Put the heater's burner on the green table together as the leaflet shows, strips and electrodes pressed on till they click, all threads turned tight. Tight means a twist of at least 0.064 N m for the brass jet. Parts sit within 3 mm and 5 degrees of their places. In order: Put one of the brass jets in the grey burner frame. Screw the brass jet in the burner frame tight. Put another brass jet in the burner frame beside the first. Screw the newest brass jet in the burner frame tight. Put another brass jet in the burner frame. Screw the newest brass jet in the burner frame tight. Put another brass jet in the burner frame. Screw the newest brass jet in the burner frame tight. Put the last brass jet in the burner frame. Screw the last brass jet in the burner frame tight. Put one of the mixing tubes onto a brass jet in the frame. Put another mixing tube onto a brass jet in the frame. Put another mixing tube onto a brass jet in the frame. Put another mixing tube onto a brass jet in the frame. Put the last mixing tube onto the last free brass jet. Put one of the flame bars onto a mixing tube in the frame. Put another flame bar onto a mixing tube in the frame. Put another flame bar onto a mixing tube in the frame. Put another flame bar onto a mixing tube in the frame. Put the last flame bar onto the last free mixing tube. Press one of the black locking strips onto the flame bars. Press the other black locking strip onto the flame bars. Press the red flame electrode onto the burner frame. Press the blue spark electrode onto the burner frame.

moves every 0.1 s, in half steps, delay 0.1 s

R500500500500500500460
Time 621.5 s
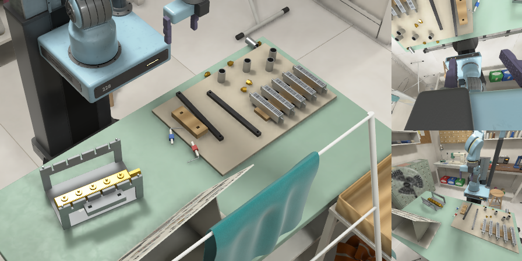C549 R504765560500600499423499436072e445707615

R503504505500500500460
R508510512502498502460
R518524523503496505469
R528538537507494505500
R538552551509492508500
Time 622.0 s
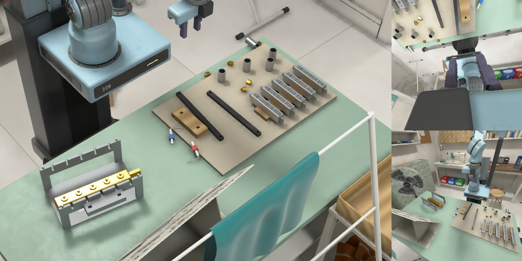C549 R507769564498600501425499434030e446707614

R546560565511490510500
R549566569511488510500
R551570569511488510500
R551568569511488510500
R551568571510488512500
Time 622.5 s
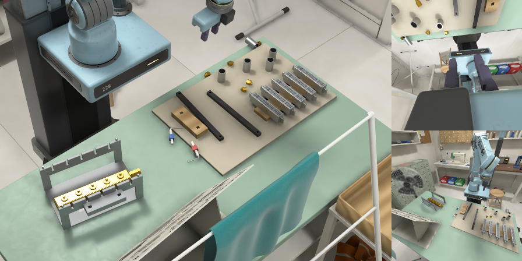C549 R520787581488599510432499427030e456710609

R550570573510488512500
R551570569510488512500
R550572567510490512500
R544574562509490510500
R534576548507492507500
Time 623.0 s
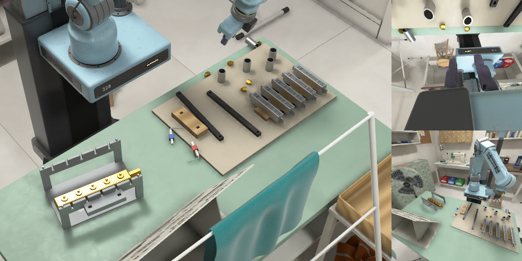C549 R534806600475595518440499420030e474719602

R523576532503496505500
R512562514502498502500
R503538505
R500520500
hold
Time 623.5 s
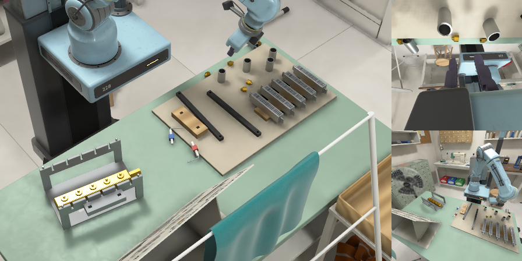C549 R539822606471594519443500418030e487728599

hold
R500500500
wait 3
R508504491502500502492
R518512479503498505500
R533522459507498509500
R544528443508498512500
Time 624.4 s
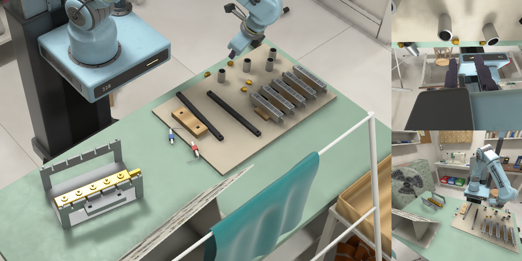C549 R541823604470593520444500417030e489730597

R552534434508498513500
R549532437508496513500
R538524456507496509500
R523516471505500505500
R510506489
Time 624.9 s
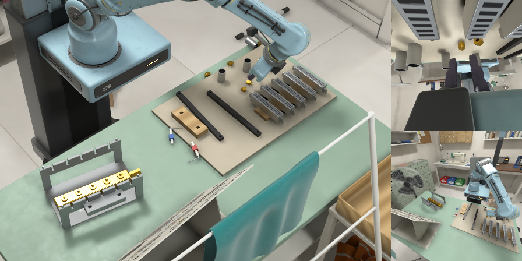C549 R553831588459587526446500416022e503749588

R503502496500500500500
hold
hold
hold
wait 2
R500500500500500500497
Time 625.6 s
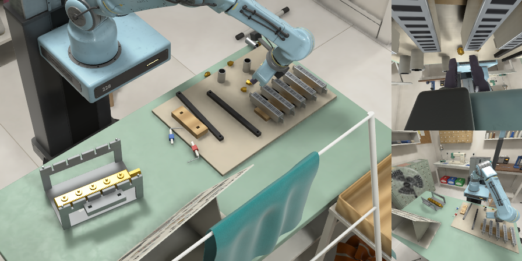C549 R554832587458587527446500416022e504751588

hold
R500500502500502500500
hold
hold
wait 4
R498506502e497502493
